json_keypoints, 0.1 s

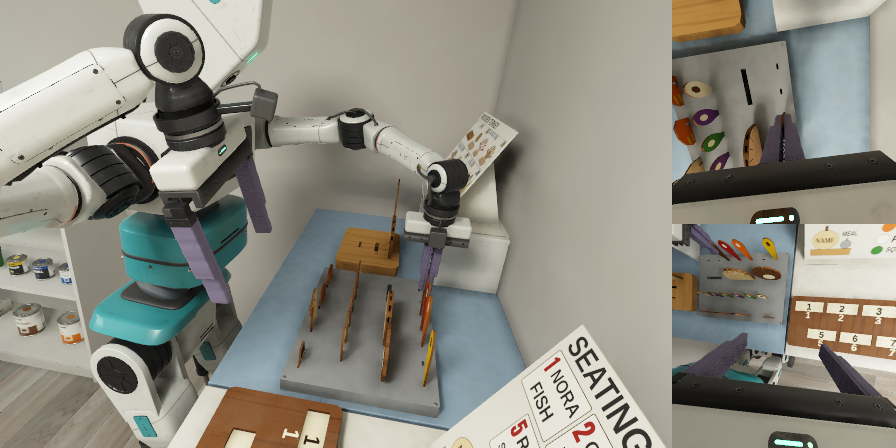R 314 -294 280, 17 25 -95, 3 -97 -25, 128. L 574 70 79, -1 11 -99, 100 7 0, 3. Base. Camera 529 -724 531, -19 90 -39, 97 24 7
{"right": {"points": [293.5, -324.8, 394.6, 311.9, -222.7, 299.2, 315.7, -365.8, 261.5]}, "left": {"points": [574.6, 56.9, 198.8, 585.4, 70.4, 79.5, 562.2, 68.7, 79.4]}, "base": [0.0, 0.0, 0.000]}

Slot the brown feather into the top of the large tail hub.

{"right": {"points": [293.5, -324.9, 394.5, 311.9, -222.8, 299.0, 315.7, -365.8, 261.4]}, "left": {"points": [574.4, 57.1, 207.8, 583.8, 70.3, 88.5, 563.8, 68.9, 88.4]}, "base": [0.0, -0.1, 0.000]}
